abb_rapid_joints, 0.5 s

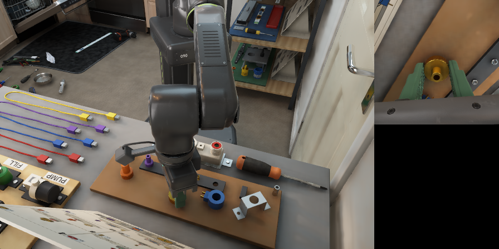R joints 17 74 35 0 71 -107, 734 -279 32, 0 0 -100, -100 0 0, 33. Torso joints 470. Camera 1055 -367 527, -70 24 -67, 33 94 0
MoveAbsJ [17.3,73.7,34.8,-0.1,71.4,-107.2], vmax, fine, tool0;
g_MoveTo 33.1;
Set_torso [470.2];

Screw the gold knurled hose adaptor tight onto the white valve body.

MoveAbsJ [13.6,62.9,51.4,0.0,65.5,-99.9], vmax, fine, tool0;
g_MoveTo 23.3;
